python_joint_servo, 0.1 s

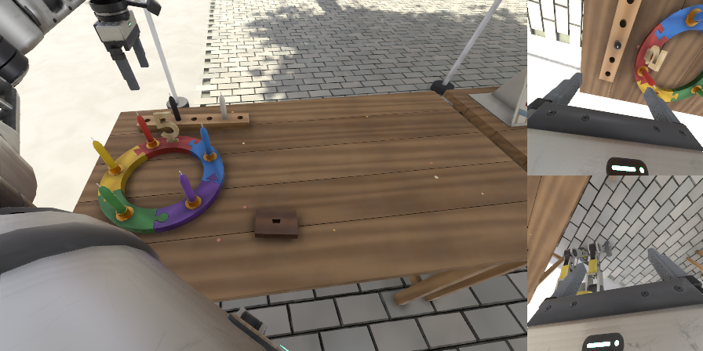R joints -6 104 31 121 -65 103 -142, 306 -352 287, 0 0 -100, 0 -100 0, 110. L joints 86 71 -72 53 -100 100 -70, 427 609 180, 0 0 -100, -78 -63 0, 110. Torso joints 389. Base. Head 31 50. Camera 106 40 457, 55 33 -77, 52 -85 0
right.servo_j([-0.103, 1.813, 0.537, 2.104, -1.135, 1.801, -2.478])
right.gripper.move(0.110)
left.servo_j([1.502, 1.240, -1.262, 0.927, -1.738, 1.751, -1.219])
left.gripper.move(0.110)
torso.move(0.389)
base.move(0.000, 0.000, 0.000)
head.move(0.547, 0.878)

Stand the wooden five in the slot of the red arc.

finish()
